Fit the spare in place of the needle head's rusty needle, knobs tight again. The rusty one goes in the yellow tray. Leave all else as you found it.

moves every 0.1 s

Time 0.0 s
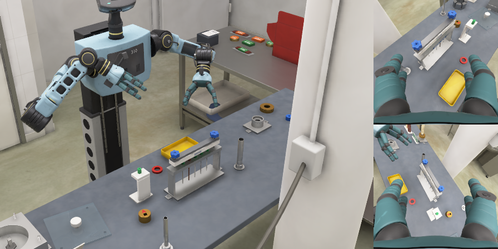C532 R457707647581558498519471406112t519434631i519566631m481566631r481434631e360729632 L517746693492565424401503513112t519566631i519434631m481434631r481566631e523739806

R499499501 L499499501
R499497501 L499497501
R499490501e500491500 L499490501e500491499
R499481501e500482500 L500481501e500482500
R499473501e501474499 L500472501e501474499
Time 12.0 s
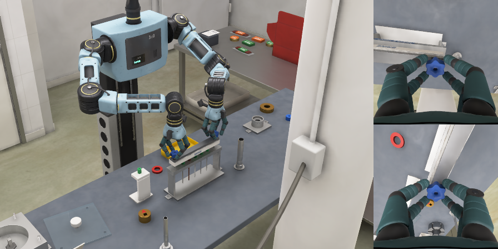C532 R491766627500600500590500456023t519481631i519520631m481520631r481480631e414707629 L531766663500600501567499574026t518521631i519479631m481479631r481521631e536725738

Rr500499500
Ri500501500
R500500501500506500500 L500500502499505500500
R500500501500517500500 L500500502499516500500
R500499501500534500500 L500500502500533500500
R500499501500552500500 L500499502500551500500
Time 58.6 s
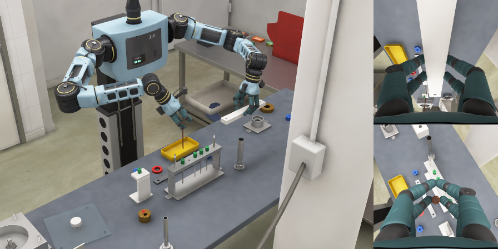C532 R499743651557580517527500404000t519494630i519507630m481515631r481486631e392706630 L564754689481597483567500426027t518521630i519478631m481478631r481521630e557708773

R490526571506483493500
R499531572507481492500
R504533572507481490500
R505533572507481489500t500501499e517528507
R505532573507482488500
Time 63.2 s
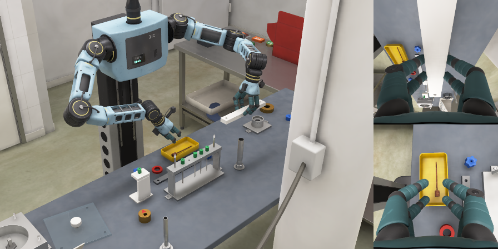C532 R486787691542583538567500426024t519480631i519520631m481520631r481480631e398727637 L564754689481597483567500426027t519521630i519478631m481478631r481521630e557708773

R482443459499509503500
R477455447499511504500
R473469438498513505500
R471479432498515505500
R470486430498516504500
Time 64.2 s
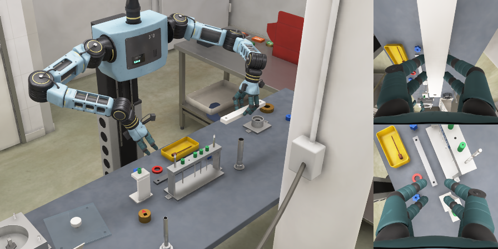C532 R464768636544588516531502405030t519477631i519523631m481523631r481477631e367700639 L563754689481597483567500426027t519521630i519478631m481478631r481521630e557708773

R478510449498513502500
R483512463498509501500 Li499538478m499538478r499463478
R490509480498505501500
R495505491 Li499538478m499538478r499463478
R498501499499501500500 Li499538478m499538478r499463478
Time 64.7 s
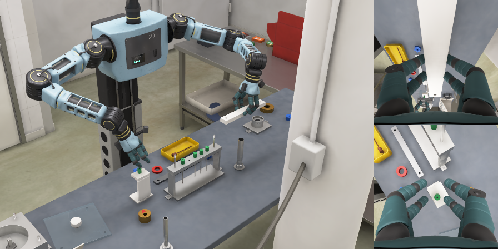C532 R459771623544589510521500402030t519477631i519523631m481523631r481477631e365699640 L563754689481597483567500426027t519521630i519478630m481478631r481521630e557708773

Li499538478m499538478r499463478
Li499538478m499538478r499463478
Li499538478m499538478r499463478
Li499538478m499538478r499463478
Lt501477491i499538478m499538478r499463478
R501499501 Li499538478m499538478r499463478
Li499538478m499538478r499463478
Li499538478m499538478r499463478
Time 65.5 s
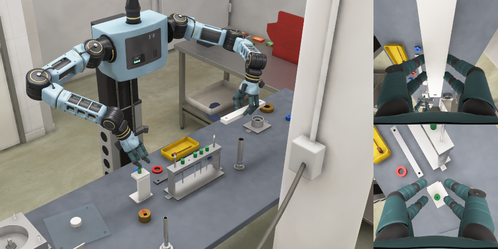C532 R459771623545589510521500402030t519477631i519523631m481523631r481477631e365699640 L563754689481597483567500426027t519521630i519478630m481478631r481521630e557708773

Li499538478m499538478r499463478
Li499538478m499538478r499463478
Li499538478m499538478r499463478
Li499538478m499538478r499463478
R499504501 Li499538478m499538478r499463478
R499511500
R499516499
R499518499
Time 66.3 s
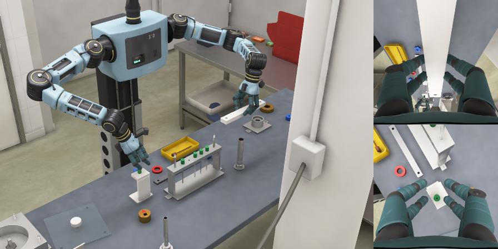C532 R459774623545589510521500402030t519477631i519523631m481523631r481477631e366700640 L563754689481597483567500426027t519521630i519478630m481478631r481521630e557708773

R499517500
R499516500
R499512501
R499507501
hold
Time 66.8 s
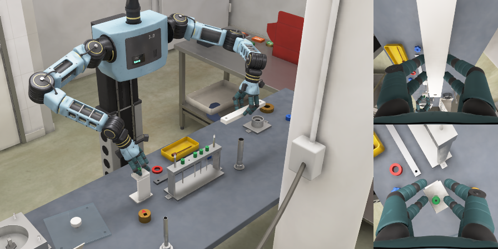C532 R459781623545589510521500402030t519477631i519523631m481523631r481477631e367702639 L563754689481597483567500426027t519521630i519478630m481478631r481521630e557708773

hold
Rt500505500i500495500m500496500r500505500
hold
Rt500505500i500495500m500496500
Rt500505500i500495500m500496500r500505500
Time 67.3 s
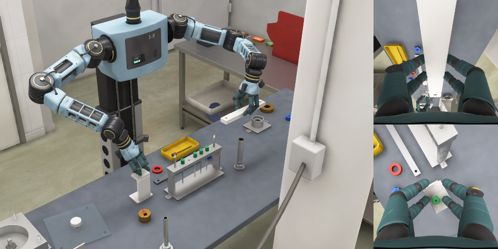C532 R459781623545589510521500402021t519482631i519519631m481520631r481481631e367702639 L563754689481597483567500426027t519521630i519478630m481478631r481521630e557708773

Rt500505500i500495500m500496500r500505500
Rt500505500i500495500m500496500r500505500
Rt500505500i500495500m500496500r500505500
Rt500505500i500495500m500496500r500505500
Rt500505500i500495500m500501500r500500499
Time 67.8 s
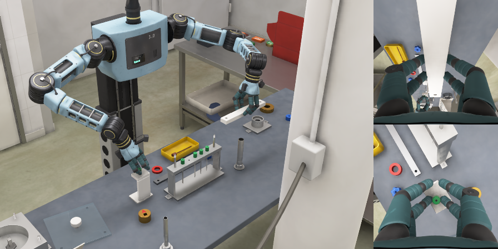C532 R459781623545589510521500402007t519489631i519512631m481516631r481486631e367702639 L563754689481597483567500426027t519521630i519478630m481478631r481521630e557708773

Rt500505500i500495500m500501500r500499500
Rt500505500i500495500
Rt500504500i500495500
Rt500503498i500495497m500494498r500506498
Rt500505497i500491496m500489497r500511497
Rt500503498i500494497m500493498r500507498
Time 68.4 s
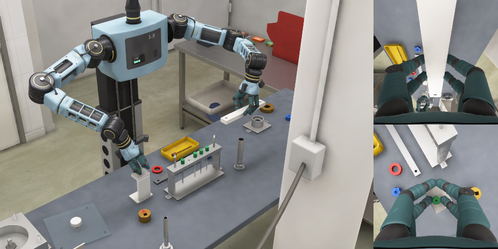C532 R459781623545589510521500402000t519494631i519507631m481515631r481487631e367702639 L563754689481597483567500426027t519521630i519478630m481478631r481521630e557708773

Ri500495498
Rr500506498
hold
Ri500496498
hold
R500498501t500502499
R500488501
R500475501
R500460501 Lt499477492
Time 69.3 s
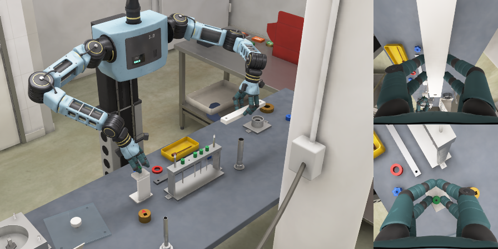C532 R459778622545589510521500402000t519494631i519507631m481515631r481487631e366701640 L563754689481597483567500426027t519521630i519478630m481478631r481521630e557708773

R499450502
R500443501
R501442502
R507445506
R516452513
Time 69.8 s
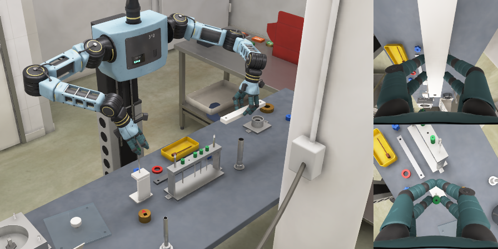C532 R460755623545589509521500402000t519494631i519507631m481515631r481487631e363695642 L563754689481597483567500426027t519522631i519478630m481478631r481521630e557708773

R534468525t500502499e522507484
R550483537e539514476
R561494545e553518472
R565498548
R564499546i500497498
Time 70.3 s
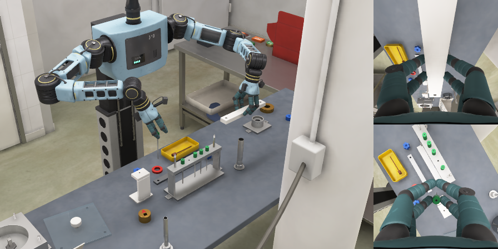C532 R480747637544589510521500402000t519494630i519507631m481515631r481487631e379700633 L564754689481597483567500426027t519522631i519478630m481478631r481521630e557708773

R562499541
R554499523
R546500504
R536500486
R529502478
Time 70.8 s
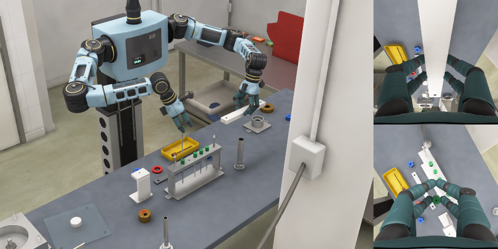C532 R503747645544589510521500402000t519494630i519507630m481515631r481487631e403705629 L564754689481597483567500426027t519522631i519478630m481478631r481521630e557708773

R519506480
R510510487
R503509494
hold
hold
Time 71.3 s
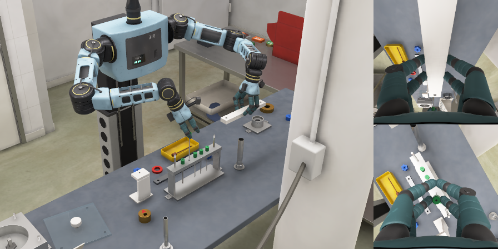C532 R508750640544589510521500402000t519494630i519507630m481515631r481487631e407707629 L564754689481597483567500426027t519522631i519478630m481478631r481521630e557708773

hold
hold
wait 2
R498499500
hold
hold
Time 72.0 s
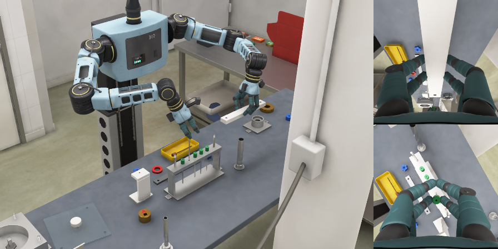C532 R508750640545589510521500402000t519494630i519507630m481515631r481487631e407707629 L564754689481597483567500426027t519522631i519478630m481478631r481521630e557708773

hold
R499503501
R498506501501500500500
R498508501
R498509501
R499510501
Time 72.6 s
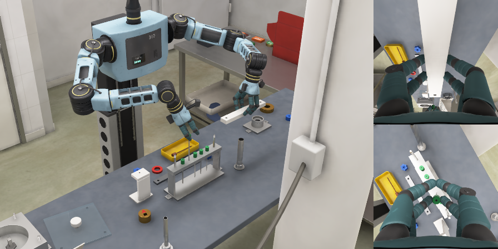C532 R508752640544589510521501402000t519494630i519507630m481515631r481487631e406708629 L564754689481597483567500426027t519522631i519478630m481478631r481521630e557708773

R499512501i500496499
R499520501
R499529501500500499500
R498538501500500496500
R497541501501500492500
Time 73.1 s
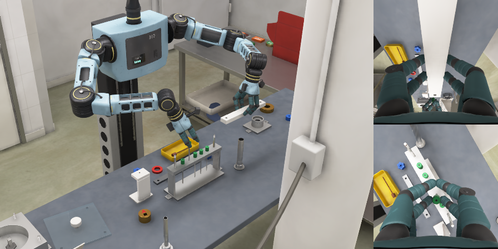C532 R508762640546588511521501402000t519494630i519507631m481515631r481487631e406712630 L564754689481597483567500426027t519522631i519478630m481478631r481521630e557708773

R496540500501500490500
R496534500501500489500
R497526500
R498519501
hold
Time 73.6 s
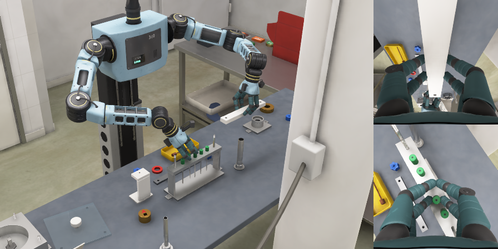C532 R507776640556582512521500402000t519494630i519507631m481515631r481487631e401718632 L563754689481597483567500426027t519522631i519478630m481478631r481521630e557708773

hold
hold
R499500501
hold
hold
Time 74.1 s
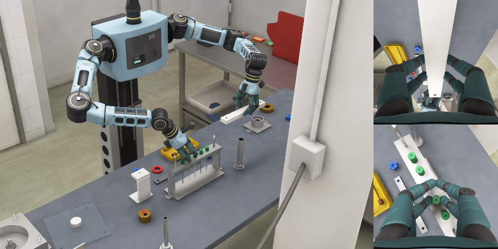C532 R507777640556582512521500402000t519494630i519507631m481515631r481487631e401718633 L564754689481597483567500426027t519522631i519478630m481478631r481521630e557708773

Rt500500499i500498499m500495499r500505499
Rt500492500i500506500m500500499r500499499
Rt500484501i500515501m500506500r500492500
Rt500483501i500517501m500507500r500490500
Rm500508500r500490500
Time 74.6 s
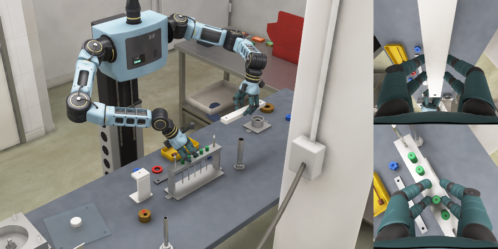C532 R507777640556582512521500402020t519481631i519517631m481519631r481483631e401718633 L564754689481597483567500426027t519522631i519478630m481478631r481521630e557708773

Rt500495500i500507500r500491500
Rm500504500r500493500
Rr500496500
R499493501t500501500i500499499r500501500e501495498 L495499497
R499483501i500499500 L487500491
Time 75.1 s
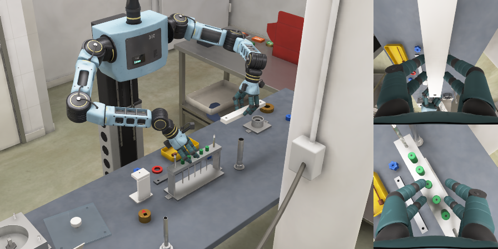C532 R507777640556582512521500402032t519476631i519524631m481524631r481474631e401718632 L563754689481597483567500426027t519522631i519478630m481478631r481521630e557708773

R497469500m500499500r500503500 L476501482
R492458501 L463501472500501500500
R477458502t500494500i500506500m500505500r500495500 L453501463
R456468505 L446502457500502499500i499538478m499538478r499463477
R438482507 L442502455i499538478m499538478r499463477
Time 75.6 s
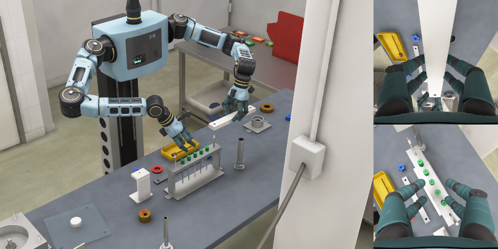C532 R501762640556582511521499402038t519473631i519527631m481527631r481473631e393711631 L549755676481597483566500425027t519522631i519478630m481478631r481521630e555710762

R428491508 L441502454i499538478m499538478r499463477
R432495508501500500500 L441502454499501500500i499538479m499538479r499463478
R445497507 L442502454i499538479m499538479r499463478
R464498506 L445502456498501500500i499538479m499538479r499463478
R481500504 L449502459498501500500i499538478m499538478r499463477
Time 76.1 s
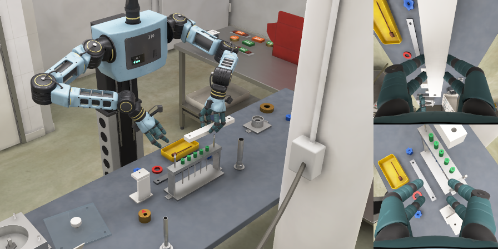C532 R475760642557582511521500402042t519471631i519529631m481529631r481471631e369701638 L524756656481597483565500424027t519522631i519478630m481478631r481521630e545711741

R493500502 L458505467499501500500i499538478m499538478r499463477
L469509476499500500500t501477491i499538478m499538478r499463477
L481513486i499538479m499538479r499463478
L491516494499498500500i499538479m499538479r499463478
L496514499i499538479m499538479r499463478
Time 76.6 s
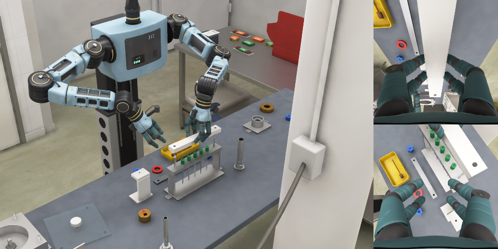C532 R474760642556582512521500402042t519471631i519529631m481529631r481471631e368700639 L511761645481597483565499424027t519521631i519478630m481478631r481521630e536712730

L499508501i499538479m499538479r499462478
Li499538479m499538479r499462478
Li499538479m499538479r499462478
Li499538478m499538478r499462477
Li499538478m499538478r499462477
L500499502i499538479m499538479r499463478
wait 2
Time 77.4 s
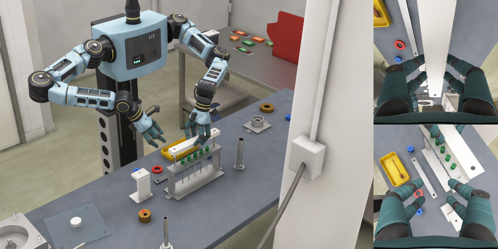C532 R474760643556582512521500402042t519471631i519529631m481529631r481471631e368700639 L511763645481597482566499425027t519521631i519478630m481478631r481521630e535713730

R501500503 L501499503
hold
hold
R500499502
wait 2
L500502501501499499500
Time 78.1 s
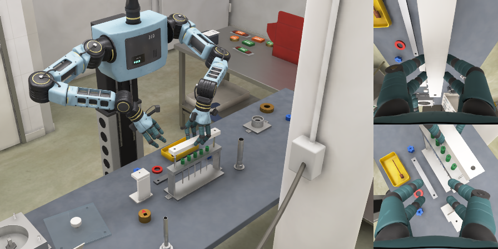C532 R474760643556582512521500402042t519471631i519529631m481529631r481471631e368700639 L511763645481597482566499425027t519521631i519478630m481478631r481521630e536713730

L500505501501498499500
L500509501501498499500
L500511502
L500512502
L500511502
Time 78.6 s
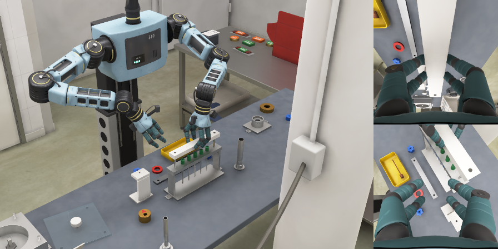C532 R474760643556582512521500402042t519471631i519529631m481529631r481471631e368700639 L511767645482597483567499426027t519521631i519478630m481478631r481521630e535714730

L500508502
hold
hold
hold
hold
L500504502
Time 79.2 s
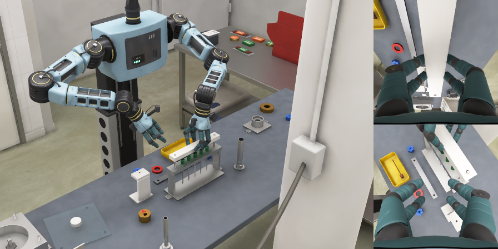C532 R474760643556582512521500402042t519471631i519529631m481529631r481471631e368700639 L511769645482597483567499426027t519521631i519478630m481478631r481521630e534715730

L500509501
L500514501
L500515502
L500510502
hold
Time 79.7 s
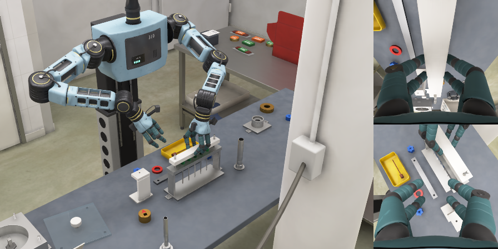C532 R474760643556582512521500402042t519471631i519529631m481529631r481471631e368700639 L511775645482597483567499426027t519521631i519478630m481478631r481521630e533717730

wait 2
L500500502t499482494i500530486m500530486r500470485
Lt500494499i500511497m500511497r500489497
Lt500501500i500499500m500499500r500501500
Lt500503500i500497500m500497500r500503500
Lt500505500i500495500m500495500r500505500
Lt500508500i500492500m500492500r500508500
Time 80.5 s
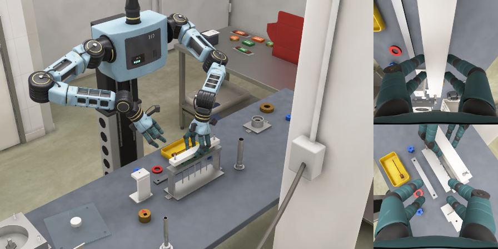C532 R474760643556582512521500402042t519471631i519529631m481529631r481471631e368700639 L511775645483597483567499426036t519526631i519474631m481474631r481526631e533717730

L500499501
Li500496500m500496500
Lt500501500r500502500
hold
L500498502
L500490502
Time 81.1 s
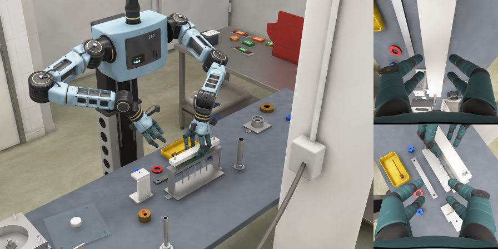C532 R474760643556582512521500402042t519471631i519529631m481529631r481471631e368700639 L511775645482597483567499426046t519531631i519469631m481469631r481531631e533717730

R501500502499499501500 L500479502
R504503506497497504500 L501466504
R509507512494494507500 L504458508t500495500i500505500m500505500r500496500
R517514519491489513500 L512463523
R524519525488485518500 L521472539t500495500r500496500
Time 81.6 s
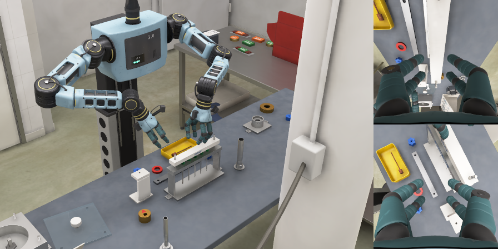C532 R477763647547588511530496405042t519471631i519529631m481529631r481471631e374704636 L513761649483597483567499426039t519527631i519472631m481472631r481528631e538712732

R529522530487482522500e574526480 L529484553500500501500t500495500i500505500m500505500r500496500
R530524532487480524500 L534492562i500504500m500505500r500496500
R530530532488479524500 L536497566m500504500r500496500
R528539531489479524500 L535498567501500501500t500497499i500503499m500503499
R523550527492482520500 L533498564t500492498i500511497m500510497r500490498
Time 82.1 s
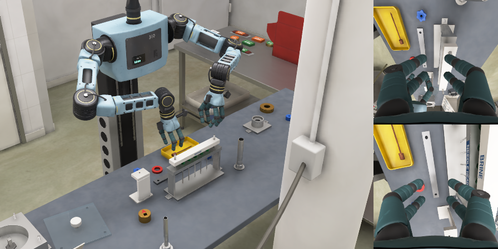C532 R489777659511599503558496419042t519471631i519529631m481529631r481471631e408714631 L528758674482597482568498426029t519522631i519477631m481478631r481524631e552713756

R517559521494486515500 L531499560t499500500i500501500m500500501r500499500
R509564513497492509500 L525499549i500499501m500499501
R504563506 L518499537501500501500t500504501r500503501
R500553502 L509499521
R498540500 L503500510
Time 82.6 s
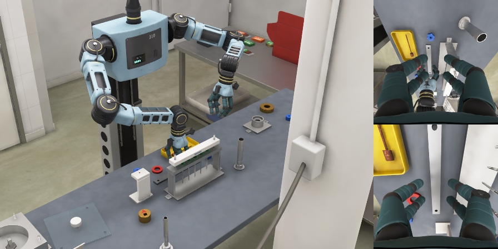C532 R493802663499600500566500425042t519471631i519529631m481529631r481471631e424724638 L537757691481597482568499426028t519522631i519478631m481478631r481522631e556711776

R498524500 L500500503m500499500
R498511500500500499500
hold
R499500501
hold
hold
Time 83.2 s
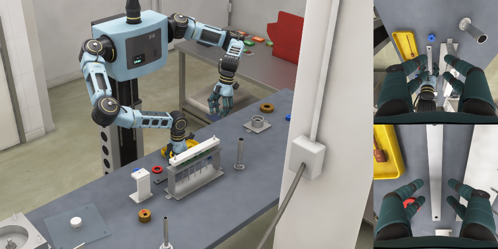C532 R492807663500600500566500425042t519471631i519529631m481529631r481471631e424727640 L537757692481597483568500426028t519522631i519478631m481478631r481523631e556711777

hold
hold
R498500499 L498500499
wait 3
L499499500
hold
hold
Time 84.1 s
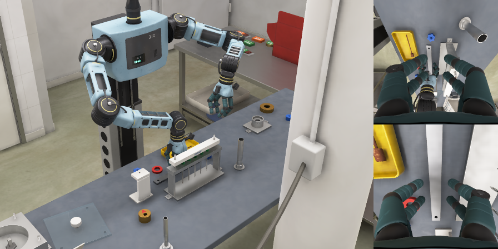C532 R492807663500600500566500425042t519471631i519529631m481529631r481471631e424727640 L536757691481597483568500426028t519522631i519478631m481478631r481523631e556711776

R499505501
R499511501
R499514501
R499514501500499499500
R499512501
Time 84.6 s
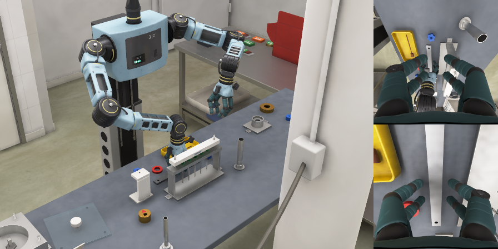C532 R492812663500600500566500425042t519471631i519529631m481529631r481471631e424728641 L537757691481597483568500426028t519522631i519478631m481478631r481523631e556711776

R499511500
R499508500500500500500
hold
hold
Rt500505500i500495500m500496500r500505500
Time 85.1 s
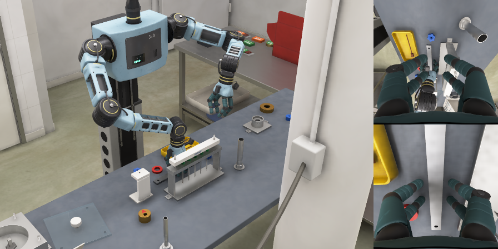C532 R492814663500600500566500425042t519471631i519529631m481529631r481471631e425729642 L536757691481597482568500426028t519522631i519478631m481478631r481523631e556711776

hold
Rm500495500
Rt500505500i500495500m500496500r500505500
Rt500505500i500495500m500496500
Rt500505500i500495500m500496500r500504500
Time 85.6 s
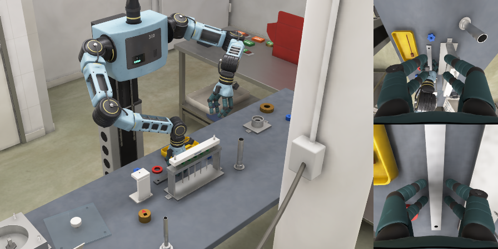C532 R492814663500600500566500425031t519477631i519525631m481524631r481477631e425729642 L536757691481597482568500426028t519522631i519478631m481478631r481523631e556711776

Rt500505500i500495500m500496500r500504500
Rt500505500i500495500m500496500r500504500
Rt500505500i500495500m500496500r500504500
Rt500501500i500495500m500501500r500504500
Ri500499500m500499500r500500501
Rt500510496i500485495m500485495r500514495
Rt500520491i500471486m500471487r500528486
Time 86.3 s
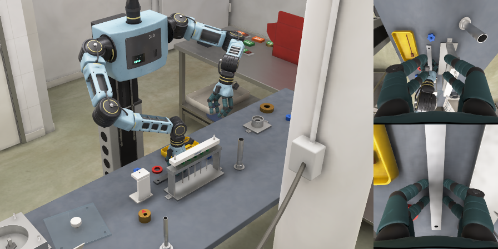C532 R492814663500600500566500425023t519481631i519520631m481520631r481481631e425729642 L536757691481597482568500426028t519522631i519478631m481478631r481523631e556711776

Rt500526487i500462478m500463479r500538478
Ri500464479r500536479
hold
hold
R499490500
R499477500
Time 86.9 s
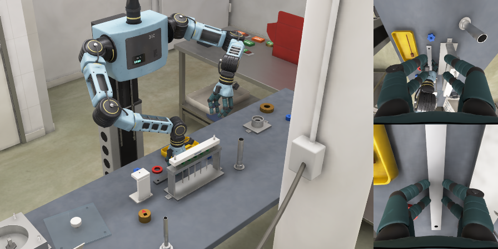C532 R492813663500600500566500425019t519483630i519518630m481518630r481483630e425729642 L537757691481597483568500426028t519522631i519478631m481478631r481523631e556711776

R500455500
R499439501
R499425501
R499420501
R499418500
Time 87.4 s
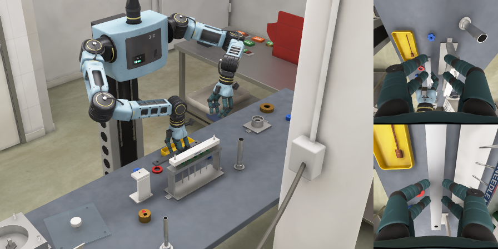C532 R492786663501600500566500425019t519483630i519518630m481518630r481483630e422720635 L536757691481597483568500426028t519522631i519478631m481478631r481523631e556711777

R501420498
R510425490
R520434479500502500500
R533453467500503500500
R541474459500503500500
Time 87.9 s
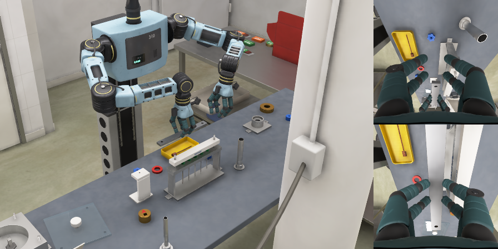C532 R500759655500600500565500424019t519483630i519519630m481518630r481483630e425708632 L536757691481597483568500426028t519522631i519478631m481478631r481523631e556711776

R539492461
R530502469
R518510481
R509514490499499499500
R502511496
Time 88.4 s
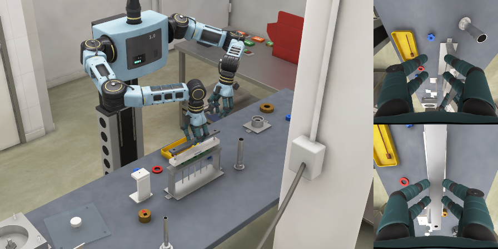C532 R511762644500600501564501423019t519483630i519519630m481518630r481483630e434706635 L537757691481597483568500426028t519522631i519478631m481478631r481523631e556711777

hold
hold
R499499501
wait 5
R498497501t500523489i500464479r500535479
hold
hold
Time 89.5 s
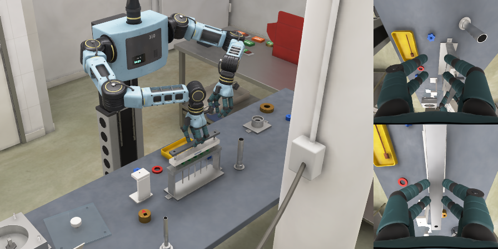C532 R511763644500600500565500424019t519483630i519518630m481518630r481483630e434707636 L537757691481597483568500426028t519522631i519478631m481478631r481523631e556711777

R499498501
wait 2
R499500502499498500500
R499502502499497501500
R498505502
R498508502500498500500
